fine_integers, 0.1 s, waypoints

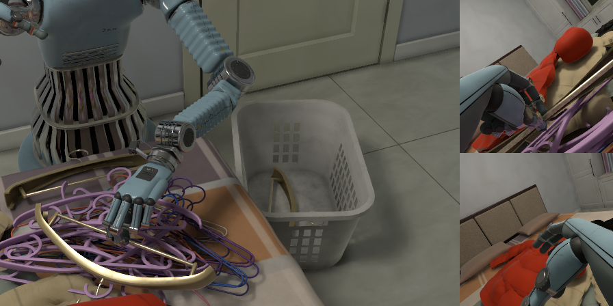R 622 -229 948, 68 57 -45, 66 -75 3, 108, tips 16 23 126, 25 155 127, 7 155 127, -11 156 122, -28 156 103. L 793 -110 578, 27 -27 -92, -63 67 -38, 2, tips 16 -77 126, 25 -96 127, 6 -95 126, -9 -63 68, -20 -61 59. Camera 1842 -342 1606, -72 32 -61, 40 92 1
62170,-22945,94816,-22574,-8699,-14075,10800,1609,2281,12634,2490,15524,12731,653,15511,12730,-1140,15583,12246,-2800,15589,10297,79299,-10963,57787,-10847,27280,-5293,216,1602,-7686,12619,2476,-9572,12680,649,-9532,12631,-913,-6254,6785,-2049,-6111,5915

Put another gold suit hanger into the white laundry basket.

62201,-22936,94764,-22576,-8726,-14072,10800,1608,2282,12634,2492,15526,12730,655,15508,12731,-1141,15580,12247,-2802,15590,10296,79366,-11173,58434,-10960,27608,-4475,0,1799,-8874,11936,2370,-8589,12389,548,-8553,12340,-955,-6248,6314,-1992,-6119,5511
